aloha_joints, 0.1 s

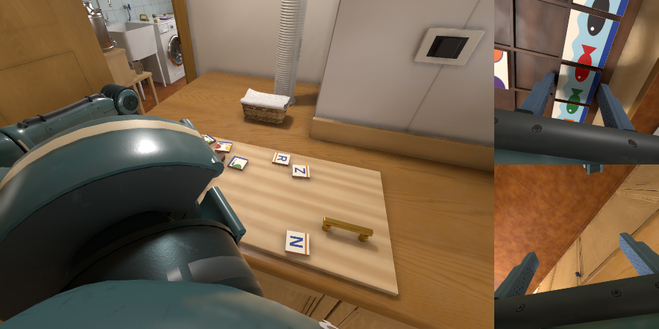R joints 136 69 -94 121 -53 114 -120, 291 -287 1223, 0 0 -100, 0 100 0, 110. L joints 100 142 -100 108 81 -90 95, 58 616 947, 0 0 -100, -78 -63 1, 59. Torso joints 431. Base. Head 60 41. Camera 72 73 1367, 38 65 -66, 86 -50 0
[1.752, 2.486, -1.739, 1.882, 1.418, -1.565, 1.657, 0.54, 2.374, 1.204, -1.633, 2.113, -0.932, 1.987, -2.102, 1.00, 0.431, 0.000, 0.000, 0.000, 1.044, 0.719]

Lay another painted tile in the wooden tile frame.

[1.745, 2.486, -1.723, 1.886, 1.427, -1.576, 1.658, 0.54, 2.374, 1.205, -1.633, 2.113, -0.932, 1.987, -2.103, 1.00, 0.432, 0.000, 0.000, 0.000, 1.041, 0.719]
